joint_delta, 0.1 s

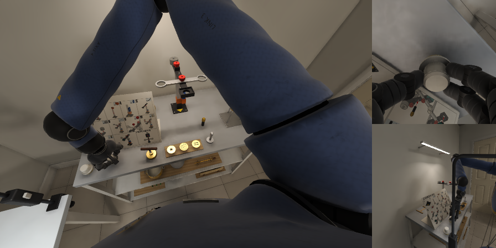R joints 113 -14 -113 120 -55 -13 91, 466 298 59, 25 20 -95, -65 76 -1, 25, tips 0 -23 175, 15 25 177, -15 24 178. Torso joints 630. Base. Camera 130 -16 660, 61 -14 -78, -22 -98 0

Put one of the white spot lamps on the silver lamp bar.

R528531517525497522498485t500523490i500483494m500478492 B500500500
